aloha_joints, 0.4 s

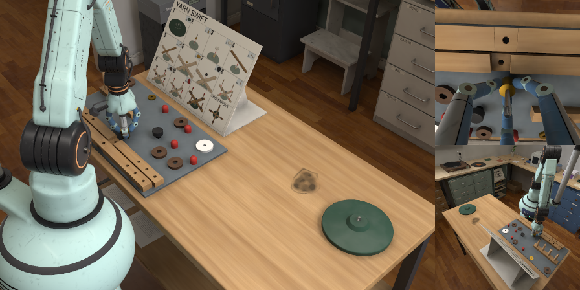R joints -26 30 126 -5 20 -16, 344 171 33, 0 0 -100, 68 73 0, 22, tips 0 -19 146, 17 9 146, -17 9 146. Torso joints 317. Base. Camera -504 -771 1039, 62 44 -65, 57 -82 -1
[-0.450, 0.517, 2.205, -0.094, 0.355, -0.282, 0.16, 0.000, -0.019, 0.146, 0.017, 0.009, 0.146, -0.017, 0.009, 0.146, 0.317, 0.000, 0.000, 0.000]

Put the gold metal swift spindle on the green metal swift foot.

[-0.434, 0.457, 2.217, -0.080, 0.402, -0.312, 0.05, 0.000, -0.007, 0.140, 0.000, 0.000, 0.137, 0.001, 0.000, 0.137, 0.317, 0.000, 0.000, 0.000]
